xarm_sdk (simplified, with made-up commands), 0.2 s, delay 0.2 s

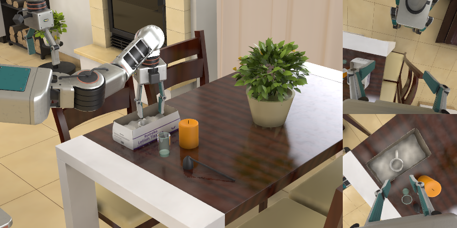R 689 -382 128, 3 8 -100, 93 -37 0, 63. L 492 -54 287, 0 0 -100, 0 100 0, 144. Camera -460 -1736 967, 61 66 -43, 73 -69 -3
right.set_servo_cartesian([689.2, -382.4, 128.3, 179.9, -4.9, 68.3])
right.set_gripper_position(371)
left.set_servo_cartesian([492.1, -53.5, 286.9, -179.9, 0.0, -179.9])
left.set_gripper_position(850)

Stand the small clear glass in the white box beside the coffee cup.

right.set_servo_cartesian([667.5, -456.4, 127.2, 179.7, -5.6, 49.5])
left.set_servo_cartesian([492.4, -53.6, 286.7, -179.9, 0.0, -179.9])
